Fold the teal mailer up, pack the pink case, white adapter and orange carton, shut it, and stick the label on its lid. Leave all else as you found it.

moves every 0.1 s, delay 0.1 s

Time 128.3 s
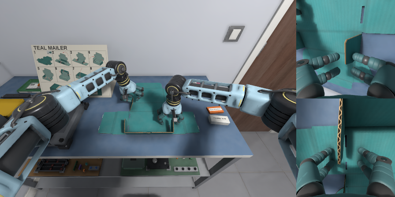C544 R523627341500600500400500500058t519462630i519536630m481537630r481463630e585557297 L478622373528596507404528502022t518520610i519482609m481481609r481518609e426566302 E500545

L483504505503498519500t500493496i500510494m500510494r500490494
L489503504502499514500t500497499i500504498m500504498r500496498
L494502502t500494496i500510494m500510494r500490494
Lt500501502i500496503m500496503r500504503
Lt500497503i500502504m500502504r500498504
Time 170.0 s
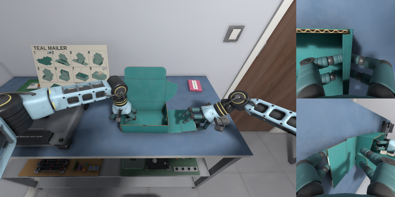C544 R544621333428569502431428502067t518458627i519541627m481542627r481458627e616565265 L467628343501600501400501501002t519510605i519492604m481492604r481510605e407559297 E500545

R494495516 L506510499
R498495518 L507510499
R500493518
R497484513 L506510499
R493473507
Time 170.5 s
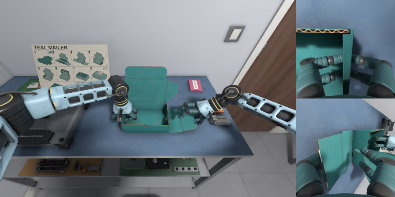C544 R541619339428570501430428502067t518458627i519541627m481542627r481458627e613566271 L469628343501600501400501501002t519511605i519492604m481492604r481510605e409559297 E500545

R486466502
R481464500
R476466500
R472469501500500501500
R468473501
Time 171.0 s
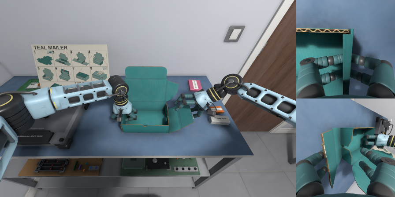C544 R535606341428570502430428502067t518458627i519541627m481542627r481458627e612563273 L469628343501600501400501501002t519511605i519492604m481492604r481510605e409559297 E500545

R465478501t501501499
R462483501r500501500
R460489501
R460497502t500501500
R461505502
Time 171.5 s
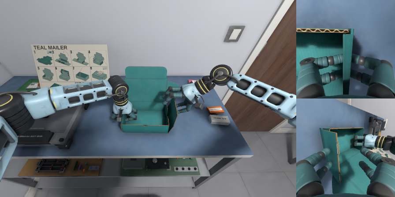C544 R520598341428570502430428502067t519458626i519541627m481542627r481458627e607561280 L469628343501600501400501501002t519511605i519492604m481492604r481510605e409559297 E500545

R466515502
R472522501r500502500
R482519501t499501501
R491513500
hold
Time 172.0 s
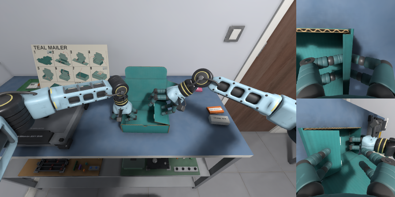C544 R506602341428570502430428502066t519459626i519541627m481542627r481459626e600563287 L469628343501600501400501501002t519511605i519492604m481492604r481510605e409559297 E500545

Rt500499500
Rt500498500r500499500
hold
Rt500497500
R513497500
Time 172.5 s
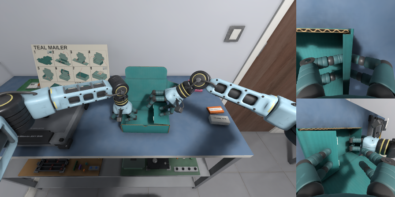C544 R505603341428570502430428502065t518460627i519541627m481542627r481459627e600564287 L469628343501600501400501501002t519511605i519492604m481492604r481510605e409559297 E500545

R533490500
R552486499t500509490i500486485m500486485r500513485
R564486499t500513485
R567492499t500512486i500488486m500488486r500511486
R568501499t500507497i500490497m500490497r500510497
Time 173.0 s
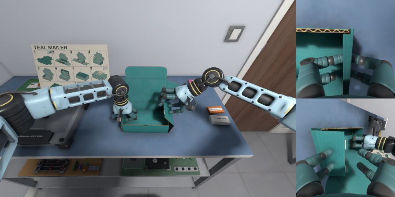C544 R518600341428569502431428502047t518467619i519531618m481531618r481469618e607562281 L469628343501600501400501501002t519511605i519492604m481492604r481510605e409559297 E500545

R567512498t500515492i500478487m500478487r500522487
R566521498t500519487i500473480m500473480r500528480
R559531499t500497498i500506499m500506499r500494499
R549541500r500484506
R528546500
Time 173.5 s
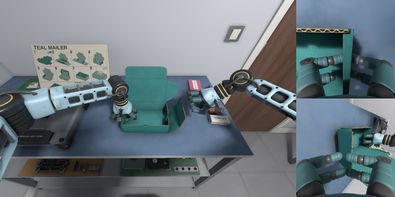C544 R543604340428569502431428502005t519486606i519507602m481508602r481492602e615562270 L469628343501600501400501501002t519511605i519492604m481492604r481510605e409559297 E500545

R500544500
R477530501e492508510
R463510501e491502514
R458493501
R457484501500501499500
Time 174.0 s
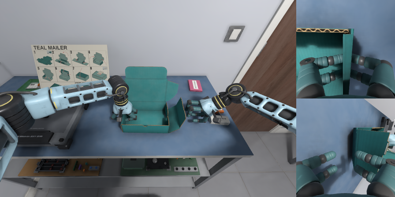C544 R543619340428569502431428502036t519473611i519526611m481527611r481474611e613566271 L469628343501600501400501501002t519511605i519492604m481492604r481510605e409559297 E500545

R455484502500500498500
R453490502500500496500
R454500502500500492500
R457509501500500486500
R467515501500500482500
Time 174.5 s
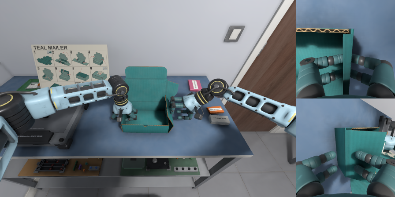C544 R524614341431573502427431502037t519473611i519527611m481527611r481473611e607565279 L469628343501600501400501501002t519511605i519492604m481492604r481510605e409559297 E500545

R480514500500500479500
R491511501500501477500
R497509501499501476500
R499511501499500476500
R500514501499500476500
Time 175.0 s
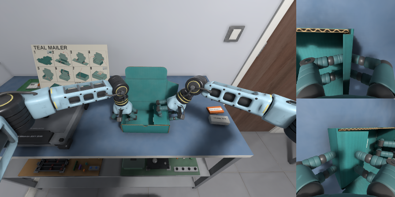C544 R516619341455589501411455502037t519473611i519527611m481527611r481473611e597561290 L469628343501600501400501501002t519511605i519492604m481492604r481510605e409559298 E500545

R501516501500500476500
R501517500500500476500
R501516500499500478500
R502515500499500481500
R503512500499500486500t500507496i500489495m500489495r500511495
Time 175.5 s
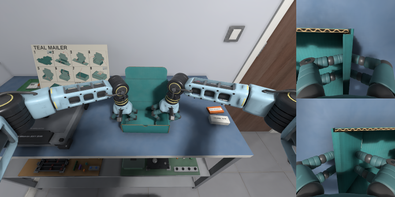C544 R516624341487599501401487503037t519473611i519527611m481526611r481473611e585557297 L469628343501600501400501501002t519511605i519492604m481492604r481510605e409559298 E500545

R504509500500500491500t500514492i500479488m500480488r500521488
R504506500500500496500t500519488i500474481m500474481r500526480
R502504500t500513492i500484489m500483489r500521486
R500502500t500512493i500493498m500492498r500517489
R498500500t500506497i500500502m500499502r500510495
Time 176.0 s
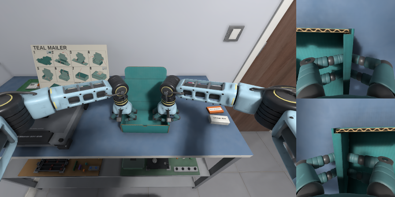C544 R518628341500600500400500503007t519484607i519507601m481507601r481485606e580556299 L468628343501600501400501501002t519511605i519493604m481492604r481510605e408559297 E500545

R498499500t500502499i500501501m500500501r500504498 L505510499
R499498500t500498500i500500499m500500499r500499500
R500498500t500500503i500509508m500509508r500499503
R501497500t500500502i500504507m500504506r500502501
R502496499t500506497i500496501m500496501r500510495
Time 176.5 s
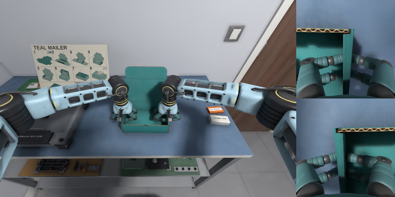C544 R519627341500600501400500503008t519483608i519508603m481508603r481483608e581556299 L469628343501600501400501501002t519511605i519492604m481492604r481510605e409559297 E500545

R503496500t500512491i500485489m500485489r500518486
R503497500t500515487i500481482m500481482r500521480
Rt500510492i500486488m500486487r500517485
Rt500508494i500489491m500488490r500514488
Rt500507495i500491493m500490492r500513490
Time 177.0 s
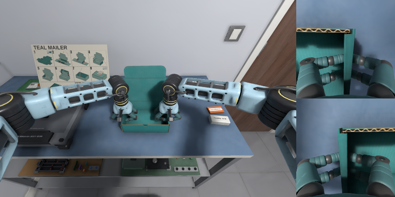C544 R520626341500600501400500503003t519488606i519507605m481507605r481488606e582556298 L469628342501600501400501501002t519511605i519493604m481492604r481510605e409559297 E500545

Rt500509492i500487488m500486488r500516485 Li500514489m500514489r500483486
Rt500510492i500486487m500485487r500517484
hold
Rt500510491
hold
R502503500
R502504500
hold
Rr500518483
hold
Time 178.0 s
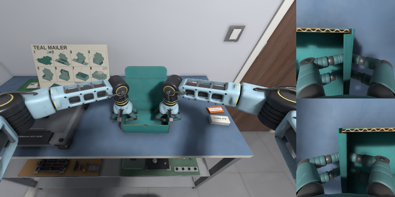C544 R520627341500600500400500503002t519488606i519507605m481507605r481488606e582556298 L469628342501600501400501501002t519511605i519492604m481492604r481510605e409559297 E500545

R501500500
hold
L503509499
R501501500 L500504499
R501503500t500508493i500489491m500488491r500514487 L497498499t500492494i500511492m500511492r500487490e497494499
Rt500503498i500496497m500496497r500505496 L496497499t500497498i500504497m500504497r500495497e497494499
Rt500499500i500501500m500501500r500499500 Lt500501500i500499499m500499499r500501500
Rt500497500i500503500m500503500r500497500 Lt500503500i500498499m500497499r500503499
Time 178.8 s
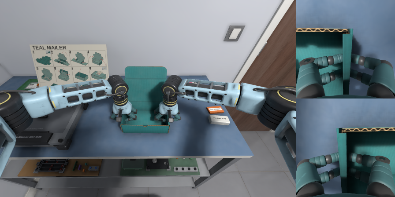C544 R519627340499600500400499503004t519487606i519507605m481508606r481488606e581556298 L468628342500600500400500502004t519511606i519491605m481491605r481511605e408558296 E500545

Rt500496500i500504500m500504500r500496500 Lt500505500i500497499m500497499r500504499
hold
Rt500500499r500499500 Lt500501499
L499499499500501500500i500500499
Rt500497500i500509501m500509501r500495501 L500499499t500504500i500494500m500494500r500505501
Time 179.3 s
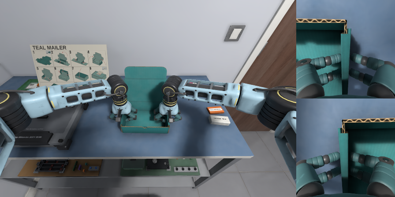C544 R520628340500600500400500503012t519483607i519512606m481512606r481484607e582556297 L467628341500600500400500502013t519516607i519487605m481487605r481515605e407558296 E500545

R499499499t500495501i500512502m500512502 L501499499t500505501i500491502m500491503r500506503
R498499499t500495502i500511503m500511503r500494502 L503498499t500505502i500490504m500491504r500506504
R497498499i500506502m500505502 L503498499t500503501i500494503r500505503
R497498499t500498501 L503498499t500502501i500497502
Ri500500501 Li500499501m500499501r500502501
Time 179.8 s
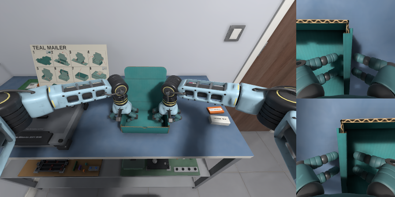C544 R519628340500600500400500503028t519478609i519523608m481523608r481478608e581556297 L468627341500600500400500503028t519522608i519477608m481478608r481521608e408558296 E500545

L502499499
R499499499 Li500500501
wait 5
R501500499
hold
hold
hold
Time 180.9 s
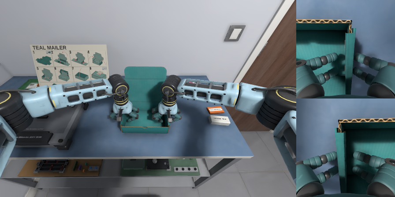C544 R519627340500600500400500503029t519477609i519523609m481523609r481478609e581556298 L469627341500600500400500502029t519523609i519477609m481477609r481523609e408558296 E500545

R502477499i500499500 L500477499i500501500r500499500
R502456500t500503499i500495498m500496498r500504498 L500457498t500497499i500505498m500505498r500495498
R499450500500500504500t500504500i500495500m500496500r500504500 L503451498500499496500t500496500i500505500m500504500r500496500
R495459499500499508500t500504501m500496501r500504501 L506460497500499492500t500496500i500505500m500504500r500496500
R490475499500499513500t500504501i500497501m500496501r500504501 L511477498500500487500t500496501i500504501m500504501r500497501
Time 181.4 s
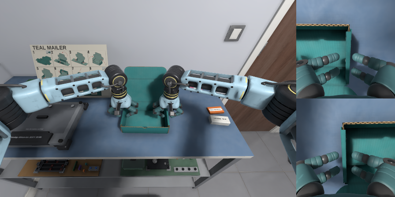C544 R519615340498600500400498503022t519480608i519519608m481520608r481480608e583552297 L469615341502600500400502502023t519520608i519481608m481480608r481519608e407554296 E500545

R487489500500500516500t500503499i500495498m500496499r500504499 L514489500500500484500t500495498i500508496m500508496r500492496
R487500500500500515500t500509494i500486491m500486491r500514491 L513500500499500484500t500498501i500501501m500502501r500498501
R489506500500500513500t500504498i500495497m500495497r500505497 L511506499500500487500t500495497i500508495m500508496r500492496
R493512499t500499502i500503502m500502502r500498502 L507512498500500492500t500501501i500498502m500498502r500502502
R496516499i500507505m500506505 L504516498500500496500
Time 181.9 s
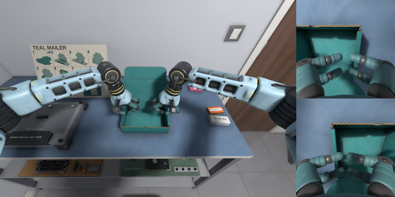C544 R513612340479598500402479502006t519487606i519510604m481510604r481490604e587553295 L474612341522598500402522502010t519514607i519488607m481487607r481513607e403555293 E500545

R499517499500500502500 L501517499
R500515499 L500515499t500501501
R501515499 L500515499
R500518499 L500517499i500499500r500502502
R500517499t500496504r500496504 L500517499t500503504r500504503
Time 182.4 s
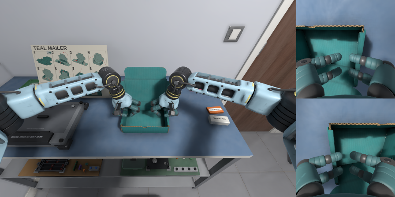C544 R513617342476597501403476502012t519487606i519516609m481516609r481487606e587556296 L475617342523597500403523502013t519513606i519485609m481484609r481513606e403558295 E500545

R500516499r500495505 Lt500504504r500505504
Rt500494505r500494505 Lt500505505r500506505
Rt500493506r500493506 Lt500506506
Rt500492506r500492507 Lt500507506r500507506
Rt500491507r500491507 Lt500508507r500508507
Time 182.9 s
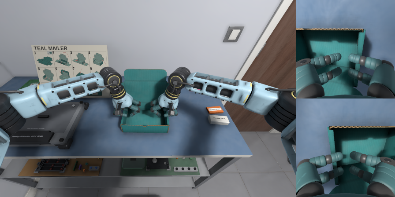C544 R513617342477597500403477502012t519488606i519516609m481516609r481488606e586557297 L475617343522598500403522502013t519513606i519484609m481484609r481513606e404558296 E500545

Rt500490507r500490508 Lt500509507r500509507
Rt500490508r500489508 Lt500509508r500509508
Rt500489508r500489509 Lt500510508r500510508
Rt500489509r500489509 Lr500510508
R500517499t499489509r500488509 L500517500t501510508r500511508
R500519499t499488509r500488509 L500519500t501510509r500511508
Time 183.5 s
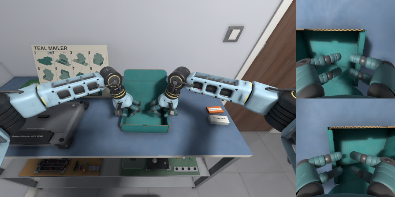C544 R513617342477597501403477502013t519486607i519516609m481516609r481486607e586556297 L475617343522598500402522502014t517514607i519484609m481484609r481514607e404558296 E500545

R500502502500500500500r500488509 L500502502500500500500t502511509
Rt499488509r500487509 Lt501511509r500512508
Rt499488508 Lt500511508r500511507
Rt500490506
R503506502
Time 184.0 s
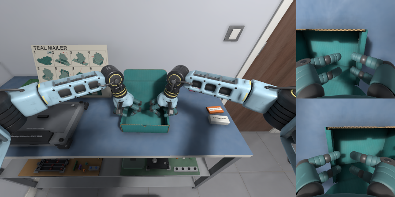C544 R512615342479598501402479502017t519482611i519516609m481516609r481482611e585555297 L476616343520598500402520503018t519518612i519484609m481484609r481518611e405557296 E500545

R504505502t500492504r500492504 L497505502t500507503r500507503
R505496502499500502500t500493503r500493503 L496495503500500497500r500506503
R506483501499500503500t500490502i500503500m500503500r500490502 L494483503499500496500t500509502i500497500m500497500r500508502
R512474499500500502500t500483501i500509501m500509501r500483501 L488473500499500498500t500516501i500491501m500491501r500515501
R517470493500500499500t500489498r500488498 L482469494500500500500t500513499r500511499
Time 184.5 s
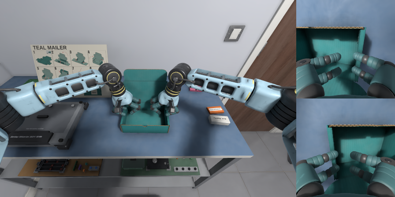C544 R513613342477597500403477502026t519475614i519517609m481517609r481476614e586555295 L475613342523597499403523502026t519525614i519483609m481483609r481524614e404556294 E500545

R529474486500500493500t500501496r500500496 L471473487500500506500t500501496i500494500r500501496
R540481481500500488500t500504496i500503500m500503500r500504496 L459481483500500511500t500496496r500496496
R549488479499500484500t500503497r500503497 L450489481500500516500t500497497
R552492479499500483500 L447492481500500517500
R541494484499500486500 L459495485500500514500r500499499
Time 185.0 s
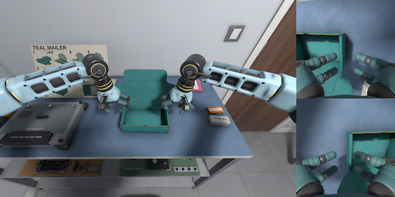C544 R527604336489599500401489502034t519475610i519525610m481525610r481474610e594549291 L460604337511599500401511502034t519526610i519475609m481475610r481526610e396551289 E500545

R524497489 L476497490
hold
hold
hold
hold
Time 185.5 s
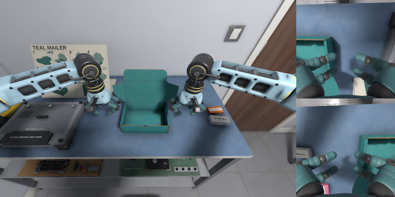C544 R536603333499600500400499502033t519475609i519525610m481525610r481475610e599547287 L451603334502600500400502502034t519525610i519475609m481475610r481525609e391550285 E500545

Lt500501502i500498502m500498502r500502502
Lt500514511i500485511m500485511r500514511
Lt500534515i500459515m500460515r500540515
Lt500551508i500440505m500441505r500559505
Lt500554493i500444494m500444494r500556494
Li500464488
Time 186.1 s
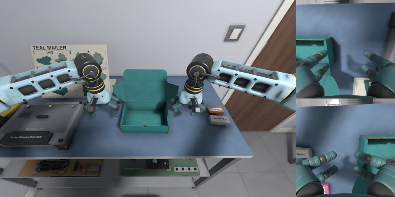C544 R536603332499600500400499502033t519475609i519525610m481525610r481475610e598547287 L451603334502600500400502502099t519557625i519442625m481443625r481557625e391550285 E500545

Li500484490m500483490r500518490
Lt500505496
hold
Rt500498502i500502502m500502502r500499502
Rt500486511i500515511m500515511r500486511
Rt500466515i500540515m500540515r500460515
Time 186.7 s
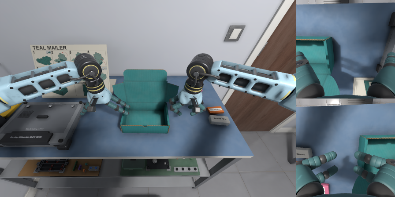C544 R536603332499600500400499502034t519475610i519525610m481525610r481474610e598547287 L451603334502600500400502502112t519594613i519405613m481405613r481595613e391550285 E500545

Rt500449509i500559505m500559505r500441505
Rt500446493i500556493m500556493r500444493
Rt500463488
hold
Rt500493495
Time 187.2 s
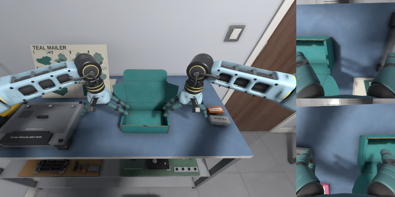C544 R536603332499600500400499502111t519412618i519588617m481589617r481413618e598547287 L451603334502600500400502502112t519594613i519405613m481405613r481595613e391550285 E500545

hold
R500493495 L505496497500499500500t500490507i500511507m500511507r500489507
R500476484 L517487491500497501500t500487509i500514509m500514509r500486509
R500466477501500499500 L529478485500496501500t500487508i500512507m500512507
R501471480 L538473480500495502500t500488507i500511506m500511506r500489506
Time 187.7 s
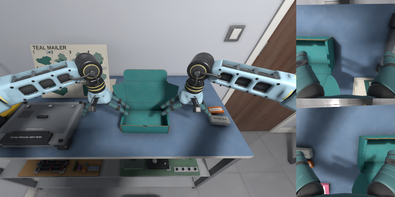C544 R536601331499600500400499502111t519405613i519594613m481594613r481407614e599546287 L453602334501600500400501501112t519586619i519413619m481413619r481587618e392549286 E500545

L536475480499495502500t500490507i500511507m500511507r500489507
L524483487t500488508i500512508m500512508r500488508
L512492493t500488506i500512507m500512507r500488507
Lt500488504i500512505m500512505r500488505
Lt500494502i500506503m500506503
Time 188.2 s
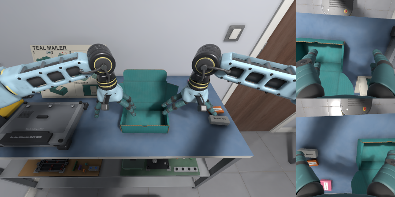C544 R536594327500600500400500502111t519405613i519594613m481594613r481407614e600544285 L465594328499600499400499495112t519569630i519429629m481429629r481571628e398545291 E500545

Lt500496500i500503501m500503501r500497501
Lt500497501i500506502m500506502r500494502
Lt500486503i500524505m500524505r500477505
Lt500497501i500506502m500506502r500494502
Lt500502498i500497498m500497498r500503498 B502496495
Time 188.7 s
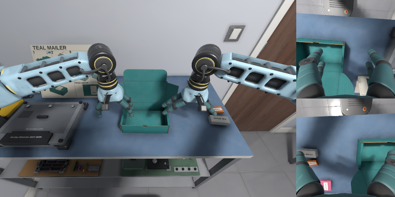C544 R536594326500600500400500502111t519405613i519594613m481594613r481407614e600544285 L465593327499600499400499495101t519558633i519441633m481441633r481558633e399545291 E500545

Lt500497500i500505500m500505500r500495500 B505487486
Lt500504498i500494497m500494497r500506497 B509475475
B513464464
B516455453
Lr500504499 B518448445
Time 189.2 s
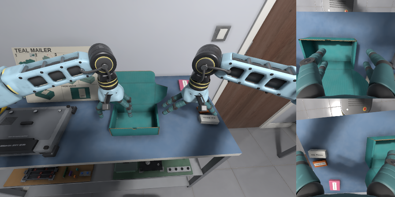C544 R537593327501600500400501502111t519405613i519594613m481594613r481407614e603544286 L466594328500600499400500495099t519558631i519443632m481443632r481557632e401545292 E500545

Lt500501500 B519443440
L499499498501500500500 B520439437
B520438436
B520439437
L501499498 B519442440
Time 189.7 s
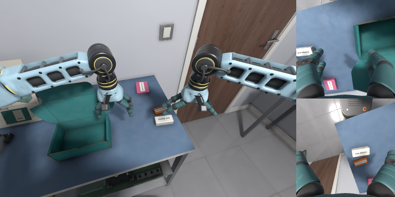C544 R536594326500600500400500502111t519405613i519594613m481594613r481407614e601544285 L465594327499600499400499495105t519561631i519440631m481440631r481561631e399545290 E500545

B518447445
B515455452
B512464462
B509474473
B506485484
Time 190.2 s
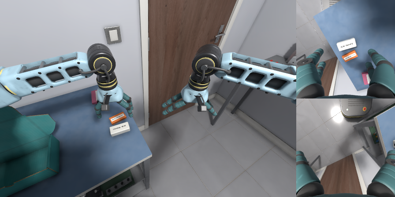C545 R535594326499600500400499502111t519405613i519594613m481594613r481407614e599544284 L464593327499600499400499495105t519561631i519440631m481440631r481561631e397545290 E500545

hold
hold
hold
hold
hold
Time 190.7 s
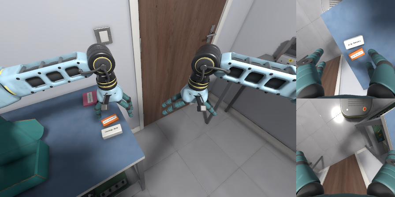C544 R536593326500600500400500502111t519405613i519594613m481594613r481407614e601544285 L465593327500600500400500495105t519561631i519440631m481440631r481561631e399545291 E500545

hold
hold
hold
L484502512502498500500
L470504526504495501500
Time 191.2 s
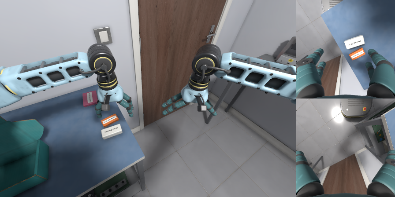C544 R536594326500600500400500502111t519405613i519594613m481594613r481407614e600544285 L465593327499600500400499495105t519561631i519440631m481440631r481561631e398545291 E500545

L459506537505493501500
L455506541506493501500
L453506542506493501500
L453506542507493501500
L454506542507492502500
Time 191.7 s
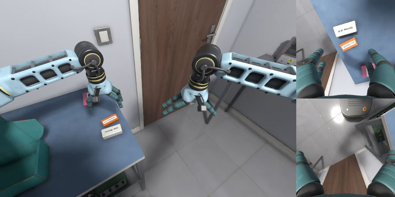C544 R536594326500600500400500502111t519405613i519594613m481594613r481407614e601544285 L450596342498600505401499487105t519561631i519440631m481440631r481561631e394547288 E500545

L454506542507492502500
L453506542507492502500
L453506542507493501500
L453507542507493502500
L454507542507493502500
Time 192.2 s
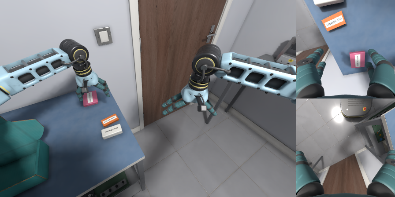C544 R536594326500600500400500502111t519405613i519594613m481594613r481407614e601544285 L431598360496599513403499476105t519561631i519440631m481440631r481561631e393548287 E500545

L454506541507492502500
L457505539507493502500
L465504531506494501500
L476503521504496501500
L487501511
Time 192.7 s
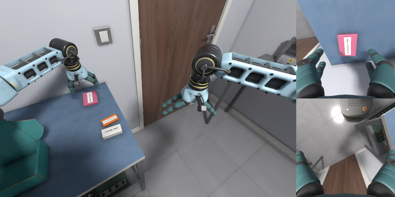C544 R536594326500600500400500502111t519405613i519594613m481594613r481407614e601544285 L413601377493598521406500467105t519561631i519440631m481440631r481561631e398550290 E500545

L495500505502499501500
hold
hold
hold
hold
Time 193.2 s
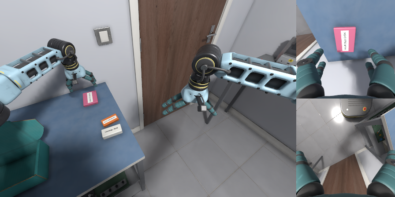C544 R536594326500600500400500502111t519405613i519594613m481594613r481407614e601544285 L410602380492597523406500465105t519561631i519440631m481440631r481561631e400550292 E500545

L500499498
L500507501t500499500i500501500m500501500r500499500
L499522506500499500500
L498537510500498500500
L497545512
L498545511500498501500
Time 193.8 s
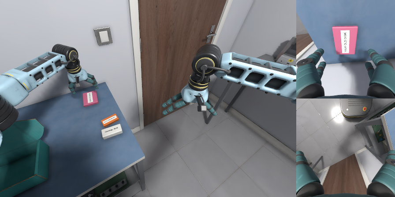C544 R536594326500600500400500502111t519405613i519594613m481594613r481407614e601544285 L409609382492597522407500464103t519560631i519441631m481441631r481560631e402553293 E500545

L499541507
L499534503
L500527500
L500518499501500500500
L500510498
